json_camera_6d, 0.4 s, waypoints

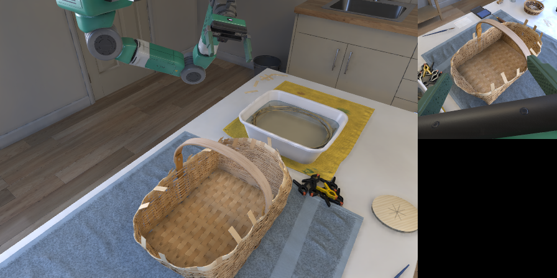R 63 -247 891, 9 94 -34, -93 -4 -37, 110. Base. Camera 778, 0 -78 -62
{"arm": {"position": [0.063, -0.247, 0.891], "rotation": [0.360, -0.349, -0.865, -0.929, -0.043, -0.369], "gripper": 0.110}, "base": [0.000, 0.000, 0.000]}

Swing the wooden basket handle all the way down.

{"arm": {"position": [0.061, -0.231, 0.882], "rotation": [0.428, -0.327, -0.843, -0.901, -0.075, -0.428], "gripper": 0.090}, "base": [0.000, 0.000, 0.000]}
